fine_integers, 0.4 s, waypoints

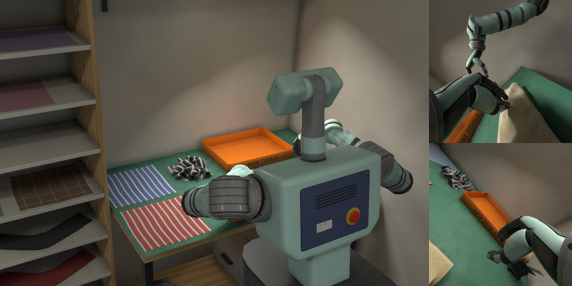R 539 -366 130, 24 3 -97, 96 10 24, 30, tips 13 18 105, 18 61 105, 3 61 105. L 475 -226 49, 4 -57 -82, -7 82 -57, 2, tips 13 -32 104, 18 -46 105, 3 -47 105. Base. Camera -789 782 1013, 78 -44 -44, -49 -87 2
53890,-36629,12969,19859,22065,2788,2991,1256,1807,10467,1760,6058,10497,348,6060,10528,47451,-22649,4926,-1240,29761,-9349,195,1269,-3186,10441,1812,-4614,10532,332,-4668,10511,0,0,0

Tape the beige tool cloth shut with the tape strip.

54714,-42463,15223,19082,20593,4652,2974,1248,1740,10447,1758,6041,10493,351,6063,10524,47445,-22590,4838,-1205,29438,-10271,764,1254,-2719,10621,1812,-4635,10539,334,-4661,10479,2,1,-1
